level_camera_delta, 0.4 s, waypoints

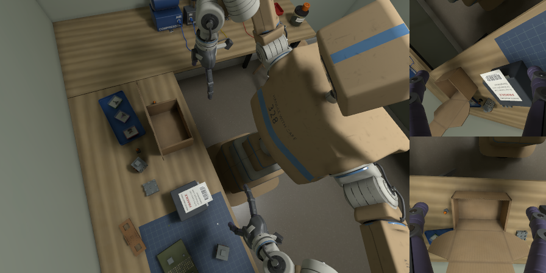R 41 524 420, 0 100 0, 38 0 -92, 126, tips 0 -74 146, 0 74 147. L 178 655 3, -16 80 58, -26 53 -80, 126, tips 0 75 146, 0 -74 147. Base. Camera 828, 9 93 36, 100 -10 0

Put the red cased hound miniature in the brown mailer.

R499500501500500500500 L499500501 B560400549
